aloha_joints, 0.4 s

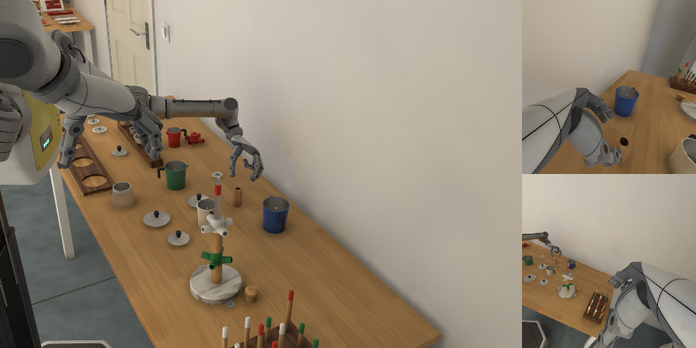R joints 66 133 -41 113 150 -74 -8, 363 -462 690, -11 24 -97, 90 43 0, 104, tips 9 -10 133, 25 112 135, 7 113 135, -11 113 131. L joints 23 42 -5 61 93 -70 -24, 621 421 108, -19 -62 -76, -95 31 -2, 56, tips 13 -15 134, 26 -87 135, 7 -87 135, -11 -43 71. Torso joints 901. Base. Camera 518 -1133 1059, 9 85 -52, 100 -7 6
[0.407, 0.730, -0.082, 1.061, 1.627, -1.228, -0.426, 0.54, 0.013, -0.015, 0.134, 0.026, -0.087, 0.135, 0.007, -0.087, 0.135, -0.011, -0.043, 0.071, 1.155, 2.318, -0.710, 1.967, 2.623, -1.298, -0.144, 1.00, 0.009, -0.010, 0.133, 0.025, 0.112, 0.135, 0.007, 0.113, 0.135, -0.011, 0.113, 0.131, 0.901, 0.000, 0.000, 0.000]

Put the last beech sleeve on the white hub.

[0.415, 0.727, -0.085, 1.037, 1.618, -1.221, -0.426, 0.54, 0.013, -0.015, 0.134, 0.026, -0.087, 0.135, 0.007, -0.087, 0.135, -0.011, -0.043, 0.071, 1.155, 2.318, -0.710, 1.967, 2.623, -1.298, -0.144, 1.00, 0.009, -0.010, 0.133, 0.025, 0.112, 0.135, 0.007, 0.113, 0.135, -0.011, 0.113, 0.131, 0.901, 0.000, 0.000, 0.000]
